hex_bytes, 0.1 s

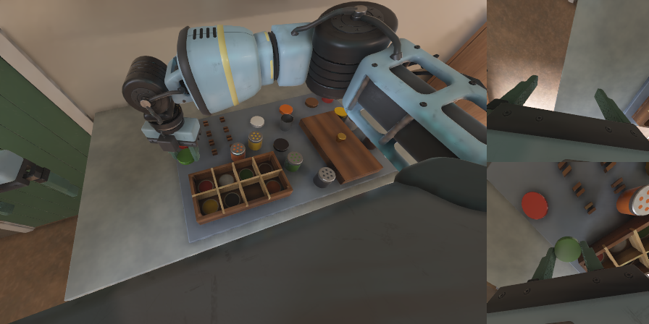R -156 389 264, 1 100 0, 99 -1 -12, 47. L -422 343 123, 0 100 -1, 95 0 32, 110. Base. Head -19 58. Camera 462, 0 85 53, 100 0 0

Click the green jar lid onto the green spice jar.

81D8E3797800800800A9C800800800800800800000800800800800800
